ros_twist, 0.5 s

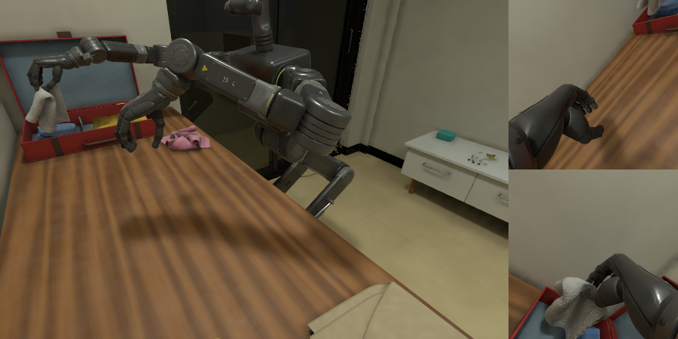R 752 -354 232, 55 0 -84, 84 0 55, 6, tips 16 34 124, 22 55 126, 4 55 126, -12 48 121, -28 49 109. L 549 213 194, 9 -3 -100, -93 35 -10, 34, tips 15 -22 124, 21 -71 126, 4 -71 125, -13 -72 122, -28 -74 109. Base. Camera 650 858 471, -46 -73 -51, -84 54 0

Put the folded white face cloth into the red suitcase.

right_twist: {linear: {x: 0.055, y: -0.053, z: -0.030}, angular: {x: 0.00, y: -0.08, z: 0.00}}
right_gripper: {position: 0.000}
right_thumb: {thumb_x: 0.000, thumb_y: 0.000, thumb_z: 0.000}
right_index: {index_x: 0.000, index_y: 0.000, index_z: 0.000}
right_middle: {middle_x: 0.000, middle_y: 0.000, middle_z: 0.000}
right_ring: {ring_x: 0.000, ring_y: 0.000, ring_z: 0.000}
right_little: {little_x: 0.000, little_y: 0.000, little_z: 0.000}
left_twist: {linear: {x: 0.000, y: 0.000, z: 0.000}, angular: {x: 0.00, y: 0.00, z: 0.00}}
left_gripper: {position: 0.034}
left_thumb: {thumb_x: 0.000, thumb_y: 0.000, thumb_z: 0.000}
left_index: {index_x: 0.000, index_y: 0.000, index_z: 0.000}
left_middle: {middle_x: 0.000, middle_y: 0.000, middle_z: 0.000}
left_ring: {ring_x: 0.000, ring_y: 0.000, ring_z: 0.000}
left_little: {little_x: 0.000, little_y: 0.000, little_z: 0.000}
cmd_vel: {linear: {x: 0.000, y: 0.000}, angular: {z: 0.000}}
